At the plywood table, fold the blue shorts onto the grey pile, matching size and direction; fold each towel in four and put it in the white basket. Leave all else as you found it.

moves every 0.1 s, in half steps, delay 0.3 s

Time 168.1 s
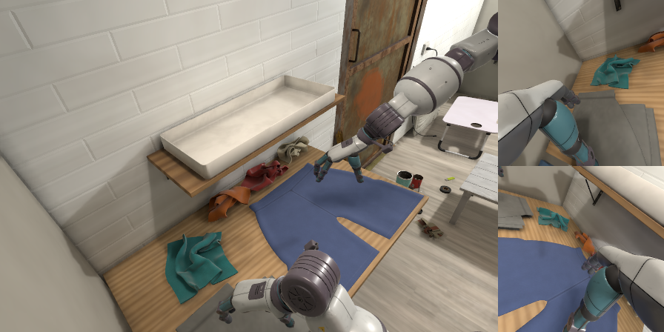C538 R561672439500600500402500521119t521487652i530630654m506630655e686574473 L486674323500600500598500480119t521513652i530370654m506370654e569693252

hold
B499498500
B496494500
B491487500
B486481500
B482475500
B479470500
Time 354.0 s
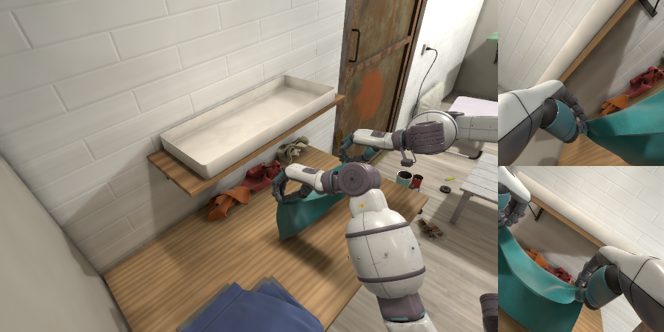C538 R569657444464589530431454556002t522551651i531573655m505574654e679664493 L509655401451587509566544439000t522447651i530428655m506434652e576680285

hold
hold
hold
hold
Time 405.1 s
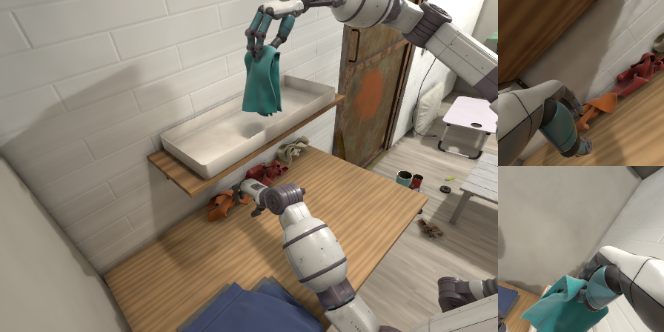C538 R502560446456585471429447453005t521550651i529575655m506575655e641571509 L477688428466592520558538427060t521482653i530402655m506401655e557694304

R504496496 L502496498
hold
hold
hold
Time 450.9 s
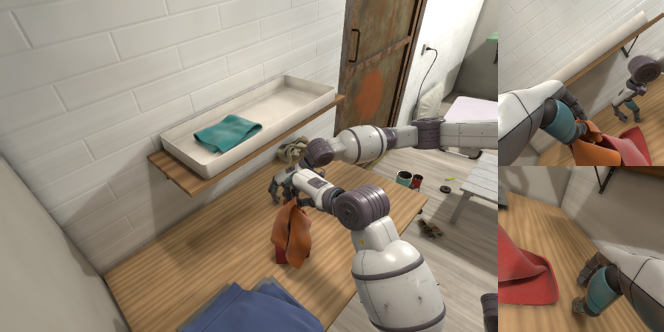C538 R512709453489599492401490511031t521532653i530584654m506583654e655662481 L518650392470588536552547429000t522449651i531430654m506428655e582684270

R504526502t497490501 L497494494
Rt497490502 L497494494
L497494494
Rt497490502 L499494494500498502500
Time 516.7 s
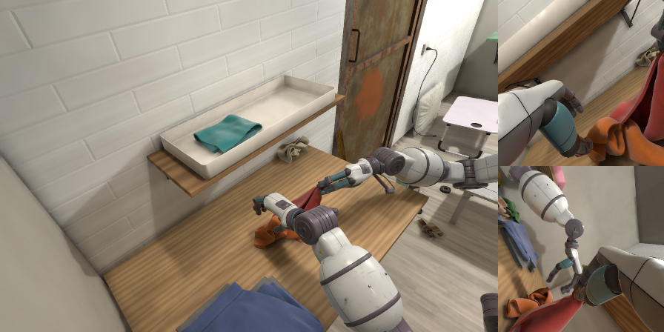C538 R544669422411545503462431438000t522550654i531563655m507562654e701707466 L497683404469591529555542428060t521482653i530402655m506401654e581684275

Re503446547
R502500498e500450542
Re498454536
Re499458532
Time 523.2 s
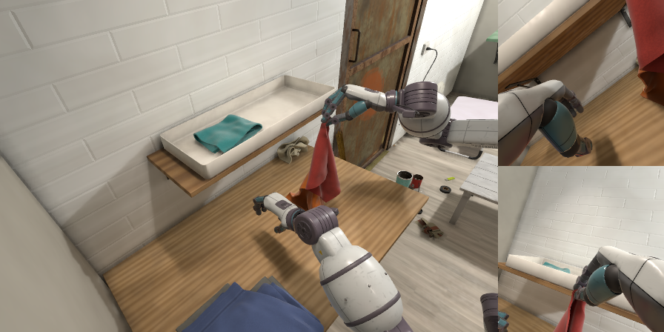C538 R548614443427567509445433549000t521550654i531562655m507562654e671667487 L497683404469591529555542428060t521482653i530402655m506401654e581684276

hold
hold
hold
hold
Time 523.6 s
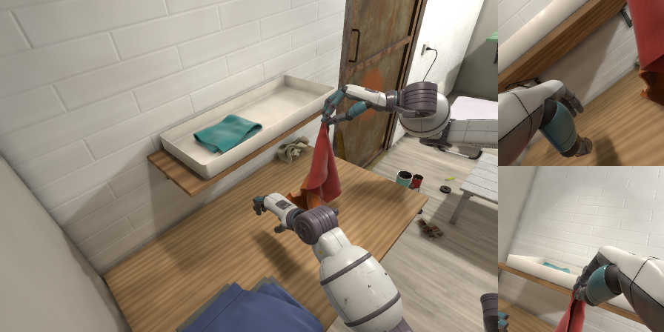C538 R548614443427567509445433549000t521550654i531562655m507562654e671667487 L497683404469591529555542428060t521482653i530402655m506401654e581684275

hold
hold
hold
hold
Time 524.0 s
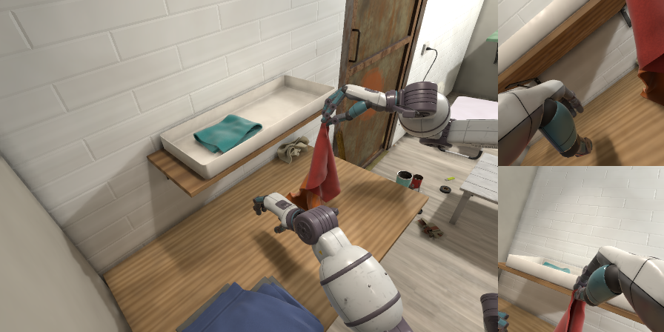C538 R548614443427567509445433549000t521550654i531562655m507562654e671667487 L497683404469591529555542428060t521482653i530402655m506401654e581684275

hold
hold
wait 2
R500490500500502500500e496490504 L508492497504504500500i499501500m500501500
R502482500500504500500 L515482493508506499500t500499500
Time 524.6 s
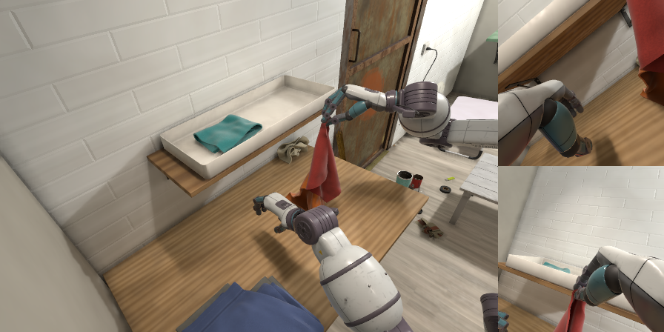C538 R548614443427567509445433549000t521550654i531562655m507562654e671667487 L497683404469591529555542428060t521482653i530402655m506401654e581684275

R504476498502504502500 L517478490510508499500i500501500
R502476496502504502500 L517476492512508499500m500501500
R502476498502504500500 L517478494512510499500
R502476500500506500500 L517480494510510499500t500499500i500501500m500501500
R502476500500506502500 L517480492510508499500
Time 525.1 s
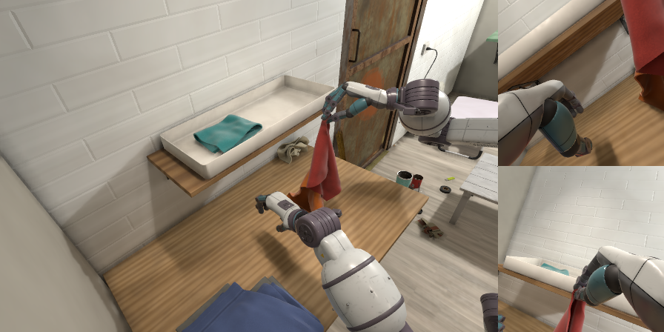C538 R549611443426567511446432550000t521550654i531562655m507562654e669665487 L500680403471589534553545428059t521482653i530403655m506402654e582684273

R502476498 L517478492510508499500t500499500m500501500
R504476500502504500500 L517480494510508499500t500496500i500502500m500501500
R504476500502506500500e486480503 L517478494510508499500t500499500i500501500
R502476500 L519480494510510499500t500497500i500503500m500501500
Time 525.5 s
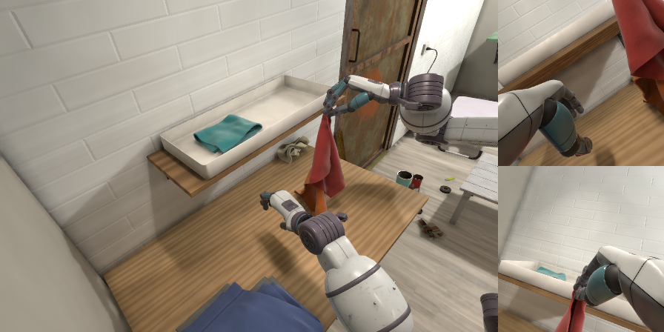C538 R549605443426566514448432551000t521550654i531562655m507562654e664662486 L504675402474586544548551429058t522481653i530403655m506403654e583684267

R502476500502504502500 L517478492510510499500t500501500i499500500
R502478500502504502500 L519480496510508499500i500499500e502494480
R502480498 L520480498508508497500i500499500e500494484
R502482498500504500500 L520480500508508497500
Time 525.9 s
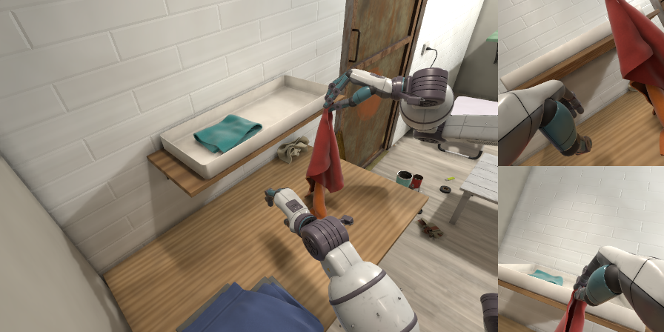C538 R550601443426566516450431552000t521550654i531562655m507562654e662659487 L507671401476583550544555429054t522479653i530405655m506404654e584684264

R502482498 L520480500508510497500
R502482498500504502500 L520480500508510497500
R502482500 L522480498508508497500
R502484500502502500500 L522480500508508497500
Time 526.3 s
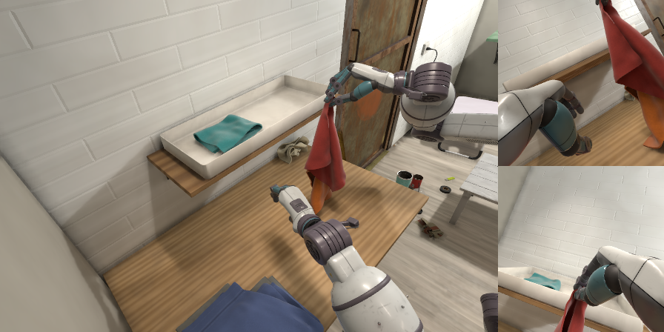C538 R550596443426565519452430553000t521550654i531562655m507562654e659656486 L512666401481579558540560431055t522480653i530404655m506404654e584683260

R502482500502504500500 L522480500508508497500
R502482498 L520480500506510497500
R502482498 L520480500506510497500
R502484500500502502500 L520478500508508497500
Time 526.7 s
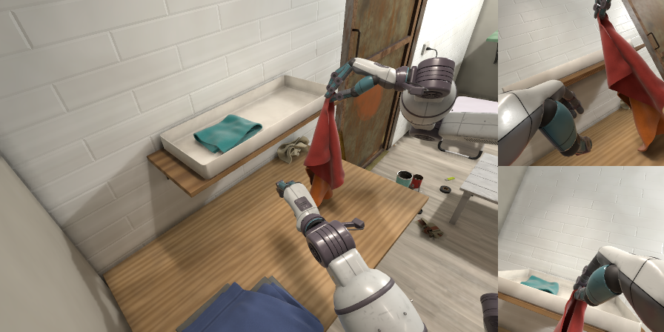C538 R550593443426565520453430553000t521550654i531562655m507562654e657655485 L516662401486577563538563432055t522480653i530404655m506404654e585683259

R502484500500504502500 L522480500509508495500
R502482500502504500500e492482501 L520480498508508497500
R502480498502504500500 L520480498508510497500
R502482500 L522482500506510497500
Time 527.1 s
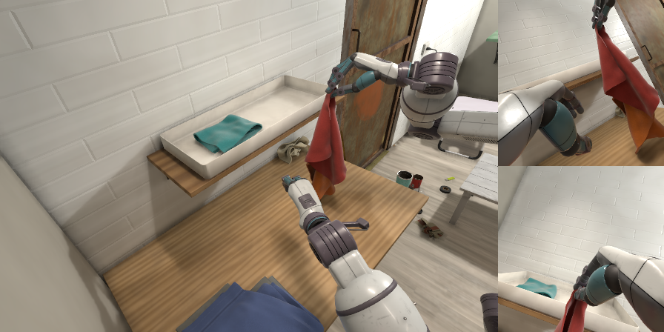C538 R551590443426564521454429554000t521550654i531562655m507562654e655653485 L521657401491574567535566433055t522480653i530404655m506404654e585683258

R502484498500502500500 L522480502506508497500
R502482500500504502500 L520480502508508497500
R502484500 L520482500508508497500
R500490500 L512488499
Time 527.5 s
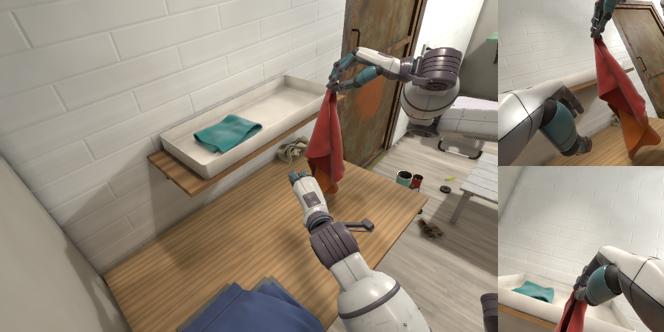C538 R551586443426564523456429554000t521550654i531562655m507562654e653650484 L525653401497570571532568434055t522480653i530404655m506404654e586684258

hold
hold
L500502500
hold
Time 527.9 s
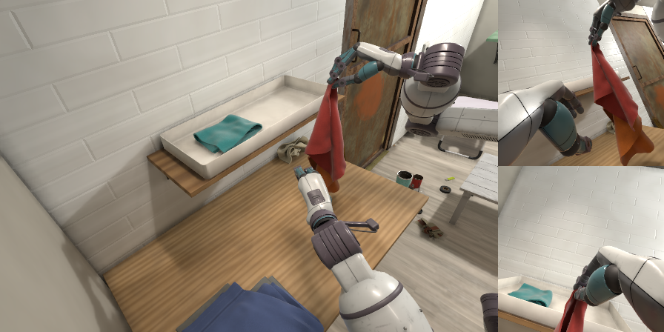C538 R551583443426563525457428555000t521550654i531562655m507562654e651648484 L529649401502566575530571436055t522480653i530404655m506404654e586685258

hold
hold
hold
hold
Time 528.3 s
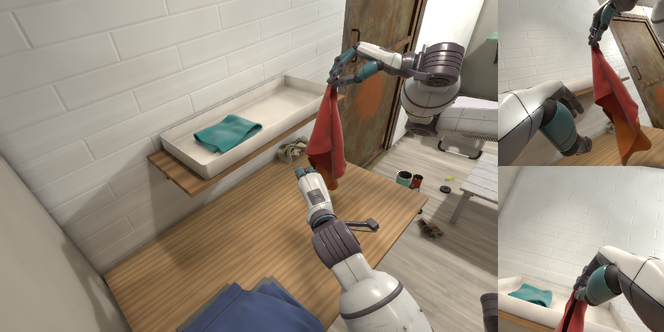C538 R551583443426563525457428555000t521550654i531562655m507562654e651648484 L529649401502566575530571436055t522480653i530404655m506404654e586685258

hold
hold
hold
hold
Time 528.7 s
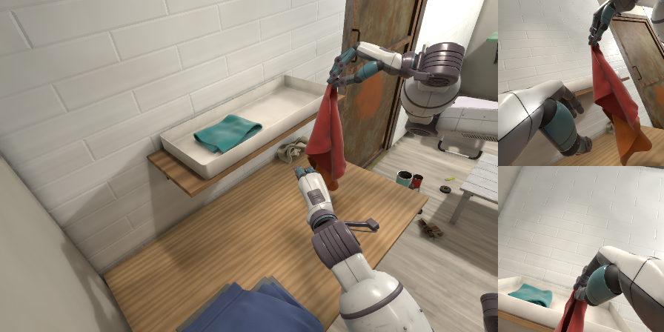C538 R551583443426563525457428555000t521550654i531562655m507562654e651648484 L529649401502566575530571436055t522480653i530404655m506404654e586685258

hold
R500506502506496499500
R498512502512492497500
R497516506516488498500
R495514506516488498500
R495514506516488498500
